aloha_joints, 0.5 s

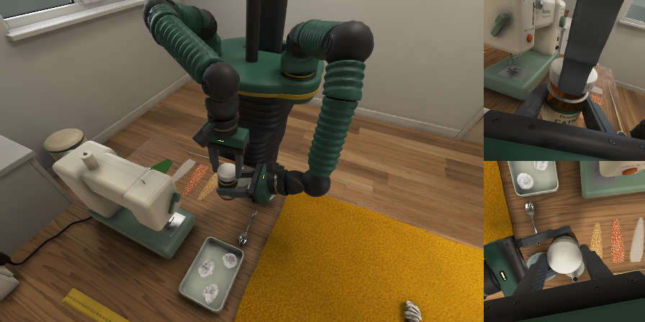R joints -8 69 64 64 -59 78 -122, 513 140 189, 0 0 -100, 11 -99 0, 57. L joints 29 68 8 91 63 71 24, 514 131 126, 15 -93 -34, -99 -16 0, 59. Torso joints 654. Base. Camera 868 354 655, -63 -30 -72, -43 90 0
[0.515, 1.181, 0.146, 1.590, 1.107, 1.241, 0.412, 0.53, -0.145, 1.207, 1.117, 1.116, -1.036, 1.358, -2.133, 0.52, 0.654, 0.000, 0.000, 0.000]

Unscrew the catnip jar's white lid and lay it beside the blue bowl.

[0.597, 1.180, 0.108, 1.591, 1.186, 1.243, 0.408, 0.45, -0.114, 1.180, 1.163, 1.136, -1.038, 1.398, -2.128, 0.43, 0.653, 0.000, 0.000, 0.000]
